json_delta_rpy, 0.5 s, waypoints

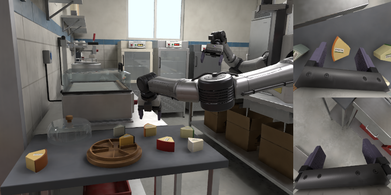R 375 -273 1206, 20 54 -82, 98 -17 12, 94. L 626 168 969, 3 -39 -92, -100 -8 0, 72. Base. Camera 376 1124 1249, 27 -94 -20, -96 -27 1

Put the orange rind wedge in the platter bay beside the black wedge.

{"left": {"position": {"x": -0.4, "y": 1.1, "z": -49.2}, "rotation": {"roll": 0.0, "pitch": 0.0, "yaw": 0.1}}}
